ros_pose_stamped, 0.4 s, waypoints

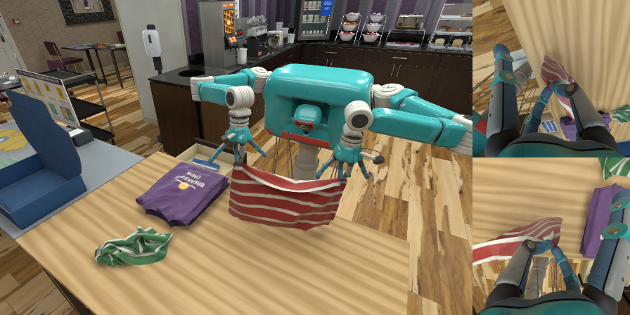R 512 -111 1114, 15 5 -99, -66 -74 -14, 1, tips 0 -5 122, 96 0 108, 0 9 122, -96 0 109. L 391 207 1085, 0 0 -100, 88 48 0, 0, tips 0 6 123, 81 0 120, 0 -6 123, -76 0 121. Base. Camera 1112 249 1590, -71 -44 -55, -51 86 -2
right_pose: {position: {x: 0.5117, y: -0.1110, z: 1.1142}, orientation: {x: -0.930, y: 0.359, z: -0.063, w: 0.050}}
right_gripper: {position: 0.0006}
right_thumb: {thumb_x: 0.0000, thumb_y: -0.0050, thumb_z: 0.1218}
right_index: {index_x: 0.0961, index_y: 0.0000, index_z: 0.1083}
right_middle: {middle_x: 0.0000, middle_y: 0.0090, middle_z: 0.1222}
right_ring: {ring_x: -0.0962, ring_y: 0.0000, ring_z: 0.1086}
left_pose: {position: {x: 0.3907, y: 0.2065, z: 1.0853}, orientation: {x: -0.512, y: -0.859, z: 0.002, w: 0.001}}
left_gripper: {position: 0.0000}
left_thumb: {thumb_x: 0.0000, thumb_y: 0.0057, thumb_z: 0.1231}
left_index: {index_x: 0.0809, index_y: 0.0000, index_z: 0.1201}
left_middle: {middle_x: 0.0000, middle_y: -0.0063, middle_z: 0.1233}
left_ring: {ring_x: -0.0758, ring_y: 0.0000, ring_z: 0.1215}
base: {forward: 0.0000, left: 0.0000, turn_left: 0.000}

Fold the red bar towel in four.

right_pose: {position: {x: 0.4680, y: -0.1166, z: 1.1337}, orientation: {x: -0.876, y: 0.479, z: -0.038, w: 0.034}}
right_gripper: {position: 0.0000}
right_thumb: {thumb_x: 0.0000, thumb_y: 0.0003, thumb_z: 0.1188}
right_index: {index_x: 0.0959, index_y: 0.0000, index_z: 0.1086}
right_middle: {middle_x: 0.0000, middle_y: 0.0001, middle_z: 0.1177}
right_ring: {ring_x: -0.0963, ring_y: 0.0000, ring_z: 0.1089}
left_pose: {position: {x: 0.3774, y: 0.2183, z: 1.1182}, orientation: {x: -0.574, y: -0.819, z: 0.003, w: 0.001}}
left_thumb: {thumb_x: 0.0000, thumb_y: -0.0186, thumb_z: 0.1049}
left_index: {index_x: 0.0851, index_y: 0.0000, index_z: 0.1170}
left_middle: {middle_x: 0.0000, middle_y: 0.0277, middle_z: 0.0940}
left_ring: {ring_x: -0.0755, ring_y: 0.0000, ring_z: 0.1214}
base: {forward: 0.0000, left: 0.0000, turn_left: -0.001}
